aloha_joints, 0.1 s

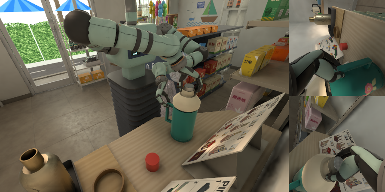R joints 98 55 -93 110 -119 50 -147, 469 -52 274, -1 0 -100, 76 65 0, 44, tips 13 9 105, 18 65 105, 3 65 105. L joints 68 23 -88 118 34 -89 54, 378 -74 159, 69 15 -70, -22 98 0, 12, tips 13 -25 104, 18 -49 105, 4 -50 105. Torso joints 392. Base. Camera 746 -506 559, -68 52 -53, 63 78 -4
[1.193, 0.403, -1.533, 2.060, 0.592, -1.553, 0.947, 0.15, 0.013, -0.025, 0.104, 0.018, -0.049, 0.105, 0.004, -0.050, 0.105, 1.715, 0.954, -1.631, 1.924, -2.076, 0.879, -2.561, 0.54, 0.013, 0.009, 0.105, 0.018, 0.065, 0.105, 0.003, 0.065, 0.105, 0.392, 0.000, 0.000, 0.000]

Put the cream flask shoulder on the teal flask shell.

[1.194, 0.403, -1.534, 2.058, 0.593, -1.552, 0.946, 0.00, 0.019, -0.064, 0.083, 0.016, -0.019, 0.087, 0.004, -0.039, 0.100, 1.706, 0.949, -1.634, 1.925, -2.094, 0.874, -2.547, 0.35, 0.016, 0.052, 0.090, 0.017, 0.037, 0.096, 0.004, 0.049, 0.100, 0.392, 0.000, 0.000, 0.000]
